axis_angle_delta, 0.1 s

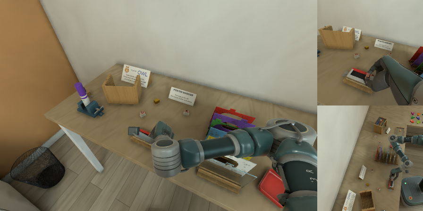R 440 52 855, 27 44 -86, 92 -37 10, 6, tips 16 32 124, 16 63 125, 6 45 63, -10 43 56, -22 42 51. Base. Camera 134 3 1335, 71 4 -70, 6 -100 0

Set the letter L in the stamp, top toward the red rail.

position: -0.1 0.1 -0.1; rotation: 0.66 0.75 0.00 0.8; gripper: 0.0; thumb: 0.0 1.0 -0.2; index: 0.2 -0.9 -0.3; middle: 0.0 0.0 0.0; ring: 0.0 0.0 0.0; little: 0.0 0.0 0.0
